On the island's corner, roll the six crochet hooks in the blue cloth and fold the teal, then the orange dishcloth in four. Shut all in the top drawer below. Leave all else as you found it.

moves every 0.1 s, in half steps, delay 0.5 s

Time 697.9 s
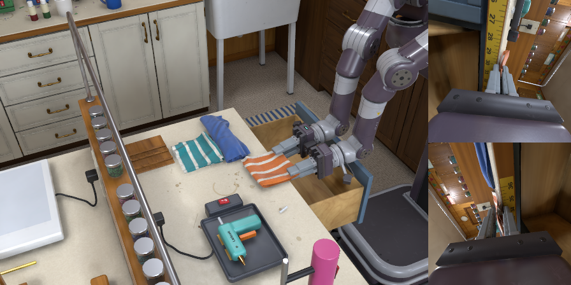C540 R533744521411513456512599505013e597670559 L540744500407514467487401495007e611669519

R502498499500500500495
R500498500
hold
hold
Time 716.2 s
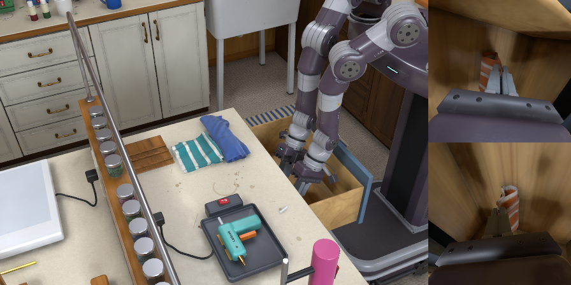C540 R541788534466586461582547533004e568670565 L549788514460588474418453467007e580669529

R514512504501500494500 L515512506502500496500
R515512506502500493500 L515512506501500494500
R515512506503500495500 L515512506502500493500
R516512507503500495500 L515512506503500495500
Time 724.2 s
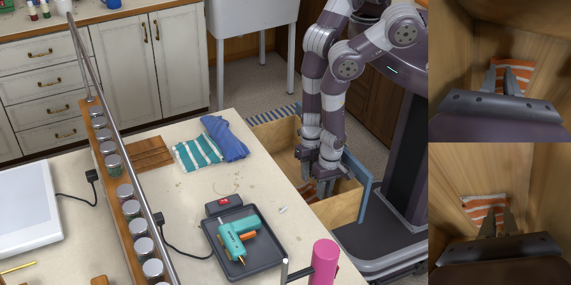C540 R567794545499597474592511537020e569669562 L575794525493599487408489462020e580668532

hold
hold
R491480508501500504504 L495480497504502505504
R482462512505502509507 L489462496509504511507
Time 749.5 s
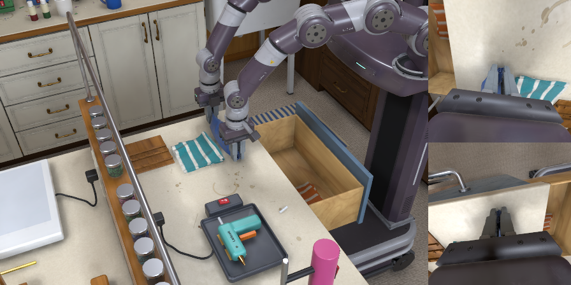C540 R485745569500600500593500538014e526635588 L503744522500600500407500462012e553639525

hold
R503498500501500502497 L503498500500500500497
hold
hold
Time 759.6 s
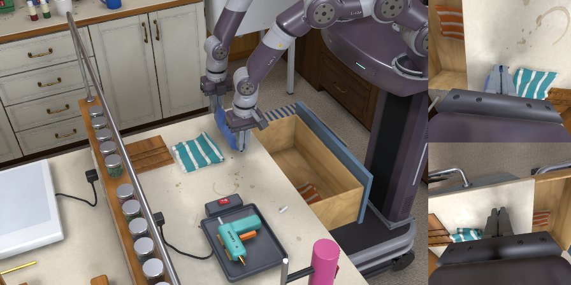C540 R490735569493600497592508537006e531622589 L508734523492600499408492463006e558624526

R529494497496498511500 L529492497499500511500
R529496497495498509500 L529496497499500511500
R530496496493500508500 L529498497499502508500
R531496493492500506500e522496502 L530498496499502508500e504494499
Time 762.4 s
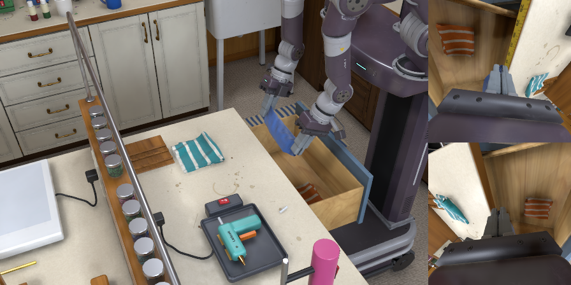C540 R530739563463588471583545534006e554619583 L548738517454588491418453467006e573619522

R503530500503502503500 L500530500497498500500
R501532502 L500532500
R501536502503502503500 L503534500
R501538502 L504536502
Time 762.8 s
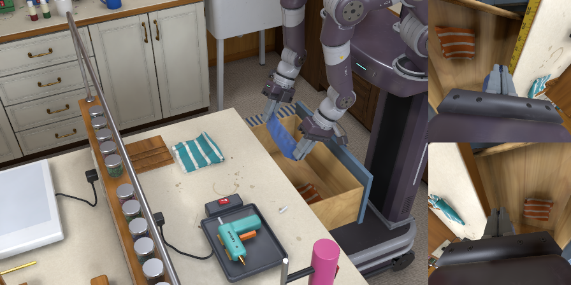C540 R530745563462587470582547533006e553625581 L549744517452587490419452467006e571625522

R501538502503502500500 L504540502497498500500
R503540503504502502500 L501542502
R503538503 L501538502
R503522500 L503522500
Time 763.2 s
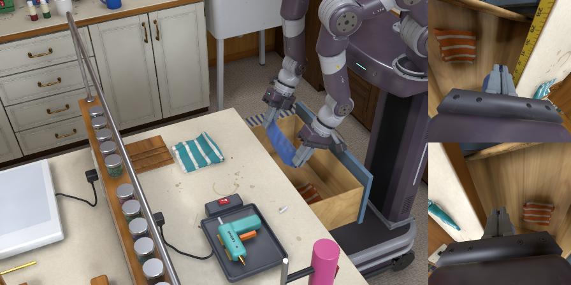C540 R530752563460587472581548533006e552633578 L549751517452587488419451467006e569633522

R503506500e533508532 Le552502510
Re538500538 Le552494510
R503496503 L503496503
Le553494511
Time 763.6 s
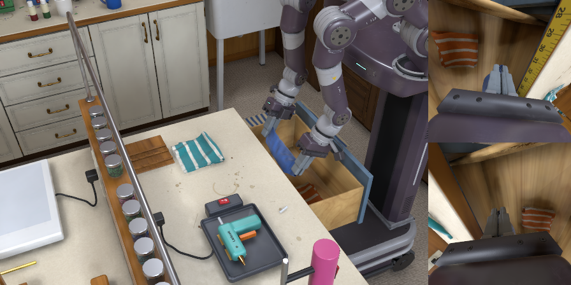C540 R530761563459587475581548533006e552642576 L548760517453587487419451467006e567642523

Le552496510
Le552494510
Le552494510
Le552494510
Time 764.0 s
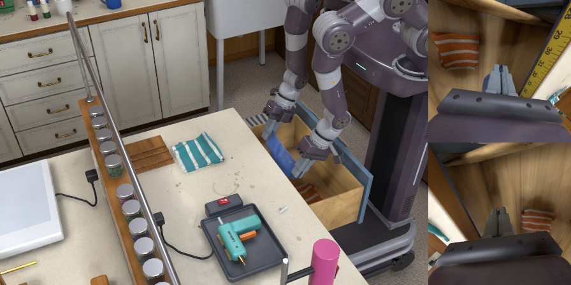C540 R531762563458587474581548533006e557643580 L549761517453587487419451467006e567643523

L501498502e553494511
Le551494513
Le551494513
Le551494513
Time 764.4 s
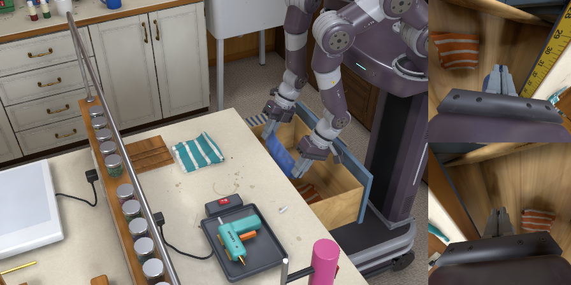C540 R530762563459587475581548533006e557643580 L549761517453587487419451467006e567643523

Le551494513
Le551494513
Le551494513
Le551494513
Le551494513
hold
hold
hold
L501498502
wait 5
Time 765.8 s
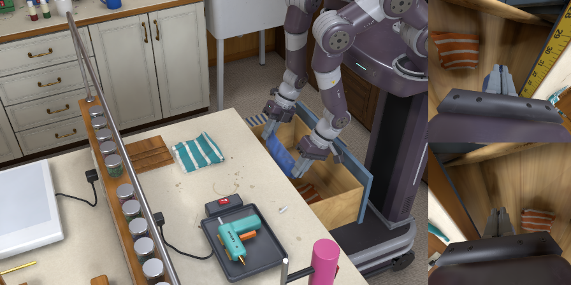C540 R530762563459587475581548533006e557643580 L549761517453587487419451467006e567643523

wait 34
R497516500501502502500 L497516500497498500500
R493534498504502502500 L493534498496498498500
R491540495505502503500 L492540496496498498500
R491538495505502503500 L489536496496498498500
R492536496504504502500 L489534496
R490534498504504502500 L489534496497498500500
R489532496504502502500 L489534496494498499500
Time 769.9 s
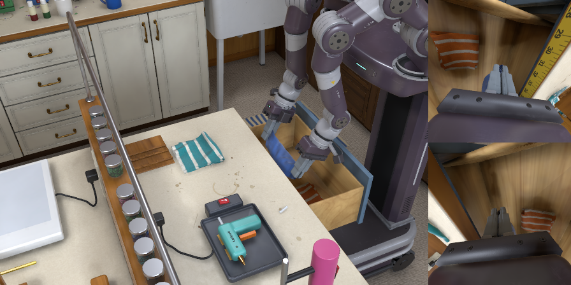C540 R530765563458587476581548533006e556647579 L548764517453587486419451467006e566647524

R489532496504502502500 L489532496
R489530496505502503500 L489530496496498498500
R488528494505502503500 L488528494496498498500
R488526494503504503500 L488526494494498499500
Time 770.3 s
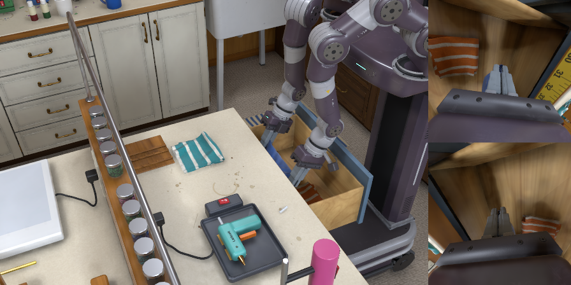C540 R527773562456588480581548533006e556655577 L545773516455588483419452467006e565654525

R486526496503504503500 L485524494496498501500
R485524494505502503500 L485524494496496501500
R482522494505502503500 L484524493494496499500
R482520494503502503500 L482522494494498499500
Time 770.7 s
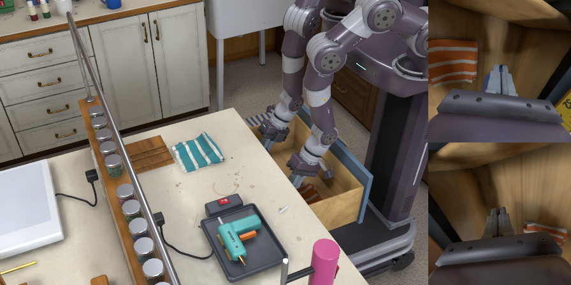C540 R525781561454587484581548533006e555662575 L542780515456587479419452468006e564661526

R482520494503504503500 L483520495494498499500
R485520494505504503500 L485520494494496499500
R488520494 L487520493494496499500
R488522494503502503500 L488520494
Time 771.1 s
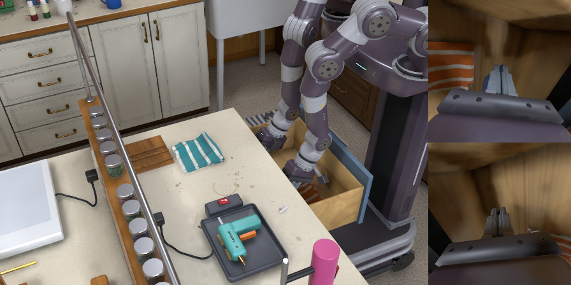C540 R521787559452587488581549533006e555669573 L539786513457587476419451467006e564668528

R488522497 L489520496498500501500
R489520496500500503500 L489520496
R490520498 L491520495498500501500
R490520498500500503500 L492520496498500501500
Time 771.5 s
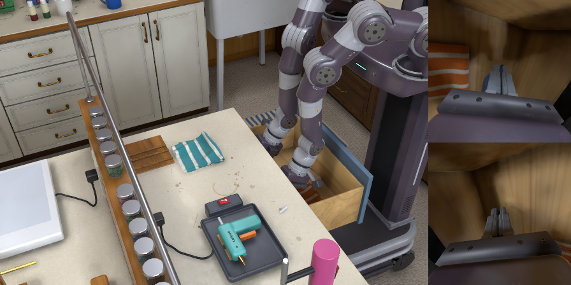C540 R517792558450586492580550532006e554675572 L535791512458586471420450467006e563673529

R493518498 L492518496
R496510498 L496510498498500501500
hold
L501498502
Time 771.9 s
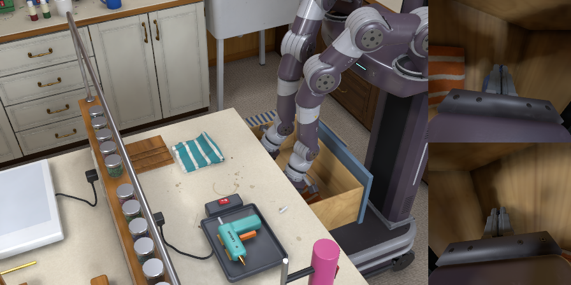C540 R514797557449585492580551532006e554681572 L532796511458586470420449468006e564679528

hold
hold
hold
R500502500 L500502500
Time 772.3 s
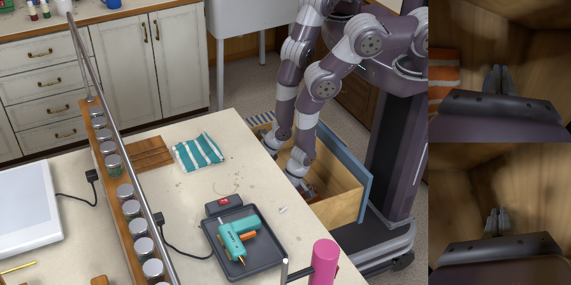C540 R513800556448585493579551532006e554684573 L531800510458585469420449468006e565682528

R500506500 L500508500501500502500
R501510502 L500510500
R500508500 L503510500
R500508500 L502508499
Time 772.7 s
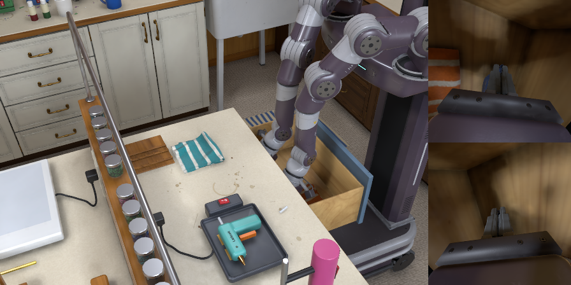C540 R513800556448585492579552532006e554684573 L531800510457585469420449469006e565682528

R500508500 L500508500
R500510500 L500510500
R500508500 L501510502
R500508500 L502510499
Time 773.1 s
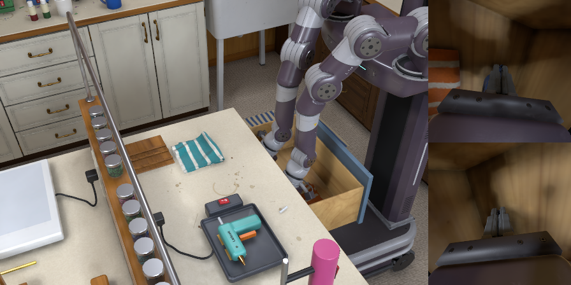C540 R513802556448585493579552532006e554686573 L531801510457585470420448468006e566684528

R500506500 L500506500
R503498500 L503498500
hold
R501498502
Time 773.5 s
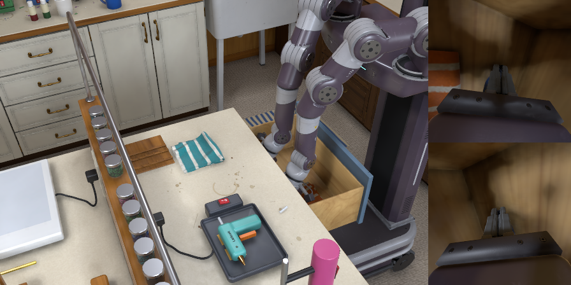C540 R512804556448585493579552532006e555688574 L530804510457585469420448468006e566686528

hold
hold
hold
hold
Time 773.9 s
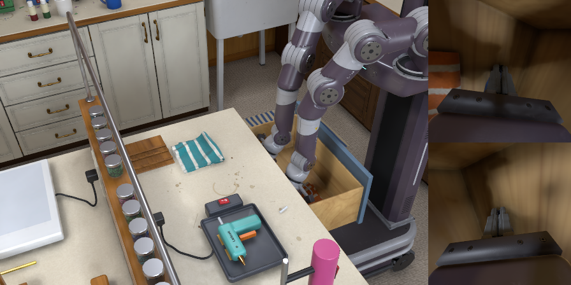C540 R512805556448585492579552532006e555689574 L530804510457585469421448468006e567687528

hold
hold
hold
hold
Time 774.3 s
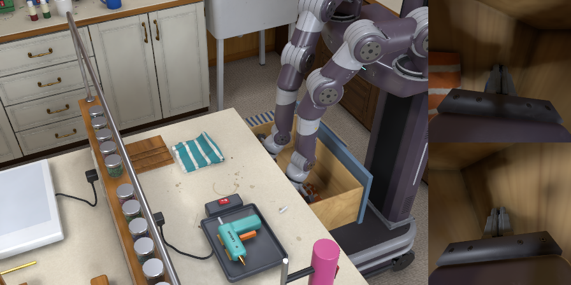C540 R512805556448585492579552532006e555689574 L530805510457585470421448468006e567687528

hold
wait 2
R500498500500500500505 L501498502500498500510
R500496500498500501508 L501498502500498500508
R503496500 L506500501
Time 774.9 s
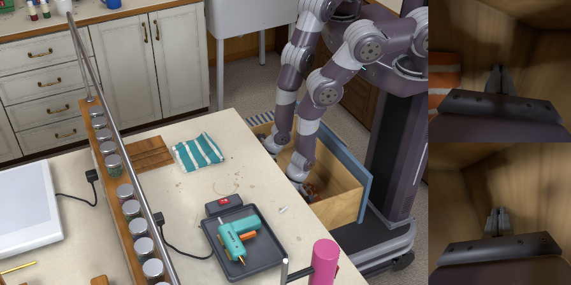C540 R512805556448585492579552532006e555689574 L531805510457585470421448468006e567687528

R504496502499500498507 L503498500500500500507
R501494502 L502496499
R501496502500500500507 L500492500500500500513
R500492500 L503494500
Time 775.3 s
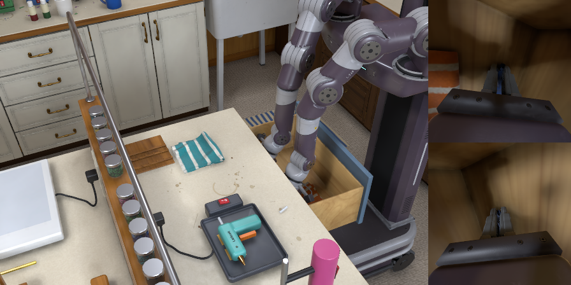C540 R512805556447585492579552532014e555689574 L530804510457585469421448467014e566687528

R501494502500500500505 L503494500500500500504
R501490502 L503492500
R503490503500500500504 L502490499500500500504
R503488503 L504488499
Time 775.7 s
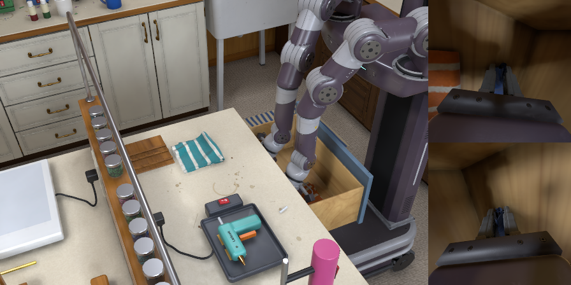C540 R512804556448585492579552532027e554688574 L531803510457585469421448467028e566686528

R504488505500500500504 L504488499500500500504
R504486505 L506486501
R504486505 L508486501
R505486503 L507484502
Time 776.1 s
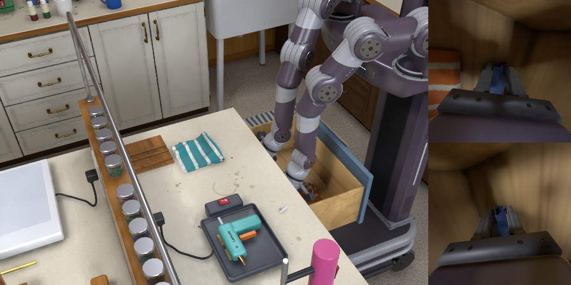C540 R513802556448585492579552532036e554686574 L531802510457585470421449467036e566684528

R508484507 L508484501502500499500
R507482505499500498500 L508482501
R509482505500500497504 L510482502502500499504
R511480507 L510480502
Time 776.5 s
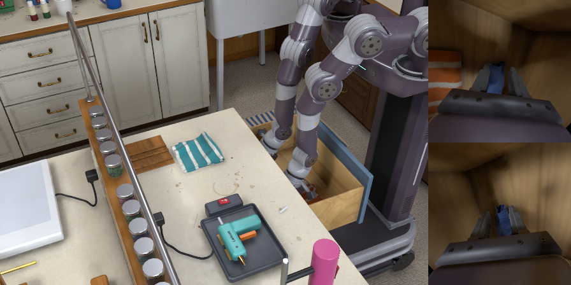C540 R513800557448585492579552532040e554683573 L532799510457585470421449467040e565682528

R511478507499498498500 L512478503
R512476506 L512476503502502499500
R512474506497498497500 L515476506504504499500
R516474507497498497500 L515474506506502501500
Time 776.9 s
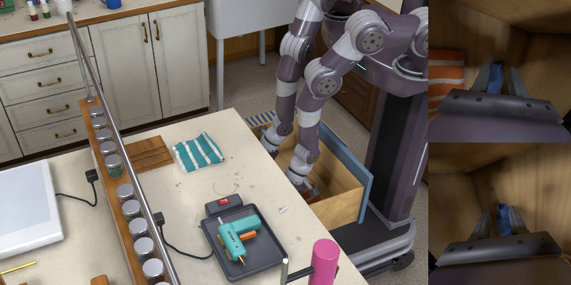C540 R515796558449586492580551532044e553679573 L534796510458586471420450467044e564678527

R518472509496498498500 L518470506506502501500
R519470508495498497500 L521468507506502501500
R518468509496498495500 L519470508504502499500
R512480506499498498500 L512480506503502500500
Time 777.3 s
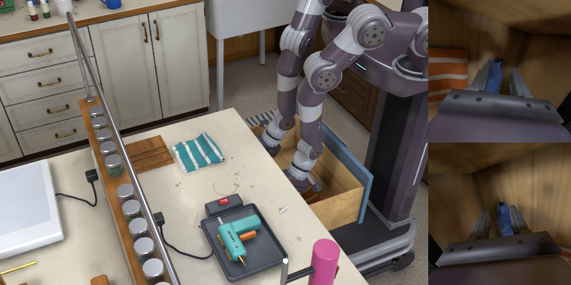C540 R517792559451586490580550532044e553673573 L536791511458587473419451467044e564672526

hold
hold
hold
R501498502
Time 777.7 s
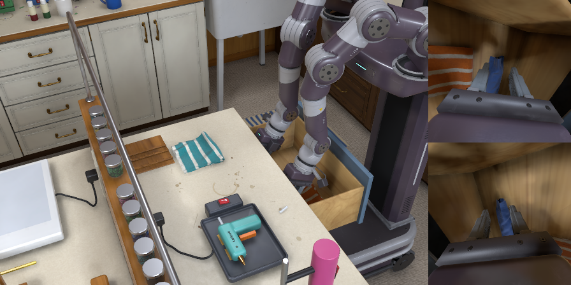C540 R521785561453587487581549532044e553666574 L540785512457587477419452466044e564665525

hold
R508486504497498500500 L508486507501502502500
R520464509493496498500 L520466512504504505500
R527448512490494498497 L527448517507504505497
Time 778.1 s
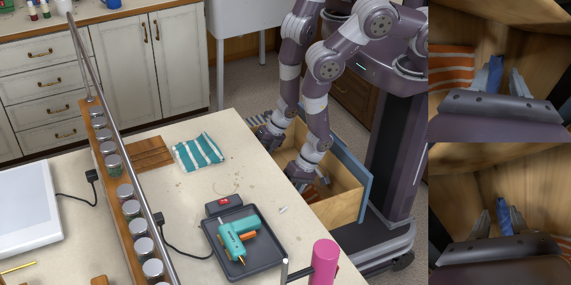C540 R521785561453587486581549533044e554666574 L541784512457587477419452467044e564665525

R529444510489494499500 L523444520507504505500
R523442510489494499500 L518442519508506507500
R516438507488494497500 L511440517508506507500
R509436505489494499500 L504436515506506508500
R504434505491494502500 L500434516506506508500
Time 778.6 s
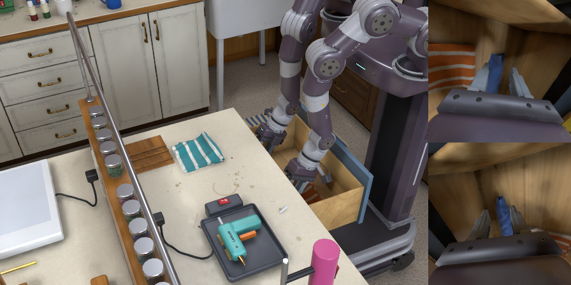C540 R523781562454587484581549533044e554662576 L543781513456587479419451467044e564662525

R499430506493496503500 L495430517506506508500
R499426506491496505500 L494426518505504509500
R498428504491496505500 L492428519505504509500
R500430503493496503500 L491430520505506509500
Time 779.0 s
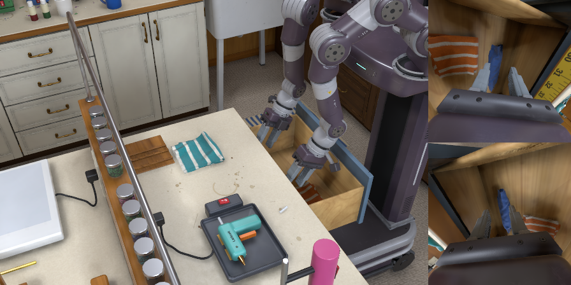C540 R528767564456586473580551532041e554647581 L547767517451586486420449468041e566648524

R492432499494498505500 L483432517503504510500
R478432492495500509500 L472432513502504512500
R462434484494500512500e518454522 L457434507500504513500
R447434479496500514500 L439436500498502514500
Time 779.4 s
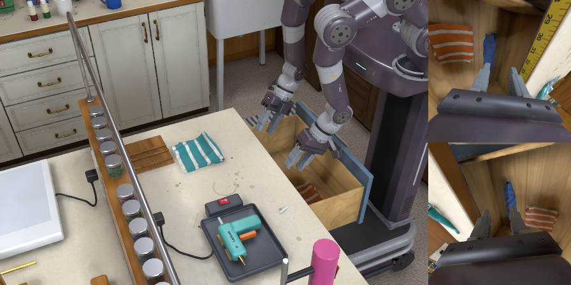C540 R528752565455583466578555532041e555634586 L546752521445583491422445469041e569634525

R437444476496500514500 L428444496497502512500
R436458474494500512500 L427458495497502512500
R439472475496500511500 L429472495499502511500
R447486479498502510500 L438486496499502508500
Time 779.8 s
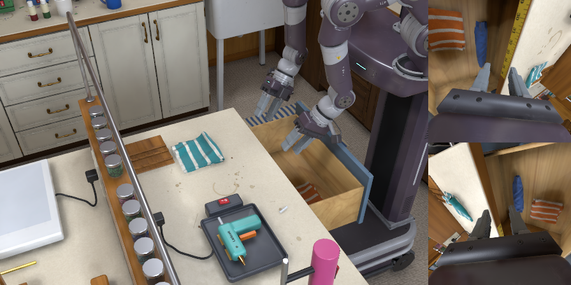C540 R525737564452579462574560530041e557622590 L541737524439579495425440470041e572622527

R450494479498502507500 L443494497498500507500
R454496481498500507500 L446496497498500507500
R454496481498500507500 L446496497498502507500
R452496479498502507500 L448498496498502507500
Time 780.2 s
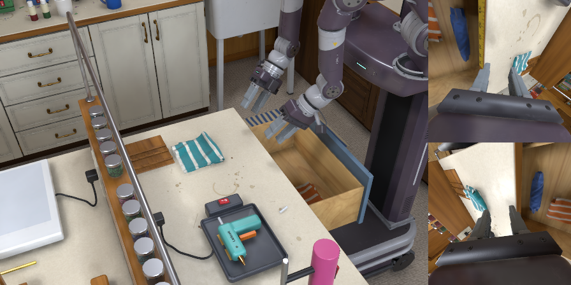C540 R512727559445573459569567528041e556618592 L526727524432573495431433472041e572616527

R463496483499502506500 L461498496499500506500
R484498493500500503500 L480496498
hold
hold
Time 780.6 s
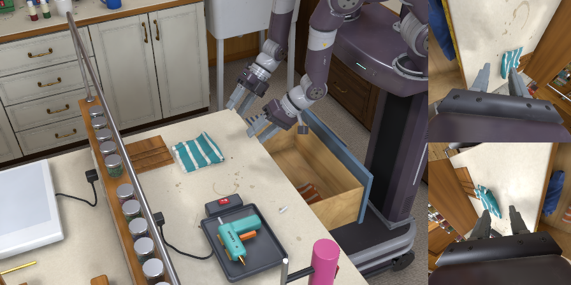C540 R501726554441569458565571526041e553621591 L513726523428569494434430474041e569619527

hold
R503498500 L503500500
hold
R499498498 L499498498 B499500500
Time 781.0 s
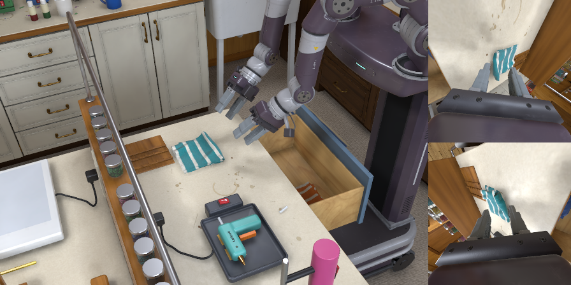C540 R494726551439567458563573526041e551623590 L506726522426567494436428474041e568620526

R497498497 L496498498 B497500500
R495498497 L495498497 B496499500
R492498493 L492496493 B494499500
R487498493 L488498492 B492498500
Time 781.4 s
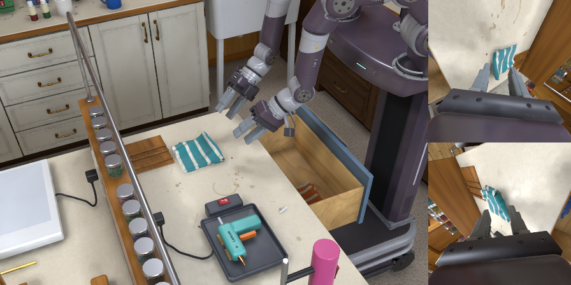C540 R495726551439567458563573525041e551623590 L506726522426567494436428474041e568621527

R485498491 L485498491 B490498500
R482496491 L484498490 B489498500
R481498489 L480498488 B488498500
R479496486 L479498486 B487498500
